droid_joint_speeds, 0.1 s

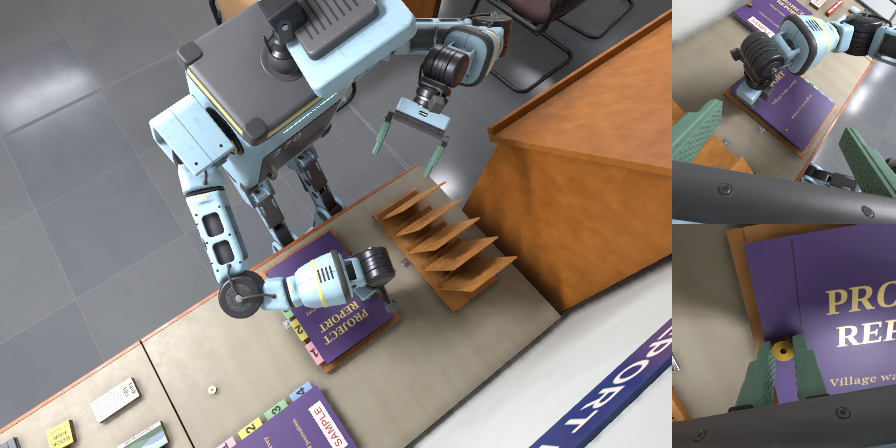R joints 79 26 -72 94 -117 95 66, 483 -114 50, -1 0 -100, -7 -100 0, 18. L joints 109 48 -59 129 -80 64 17, 383 56 400, 20 -74 -65, -94 -34 8, 110. Torso joints 458. Base. Camera 672 -401 1195, -32 28 -90, 69 72 -2

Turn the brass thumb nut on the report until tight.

[-0.23, -0.07, 0.30, 0.03, -0.24, 0.18, 2.10, 0.86, 0.00, 0.00, 0.00, 0.00, 0.00, 0.00, 0.00, 0.00, 0.000, 0.000, 0.000, 0.00]
